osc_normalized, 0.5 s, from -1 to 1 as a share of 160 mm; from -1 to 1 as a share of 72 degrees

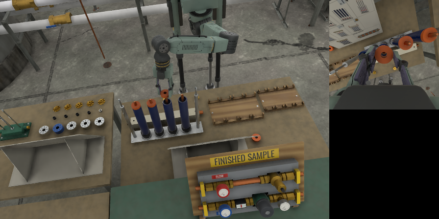R 721 -267 1049, 23 -8 -97, -34 -94 0, 45. Base. Camera 1563 -223 2007, -61 -5 -79, 10 99 -13

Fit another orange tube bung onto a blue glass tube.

[-0.001, -0.001, -0.069, 0.000, 0.003, -0.004, 0.41, 0.000, 0.000, 0.000]
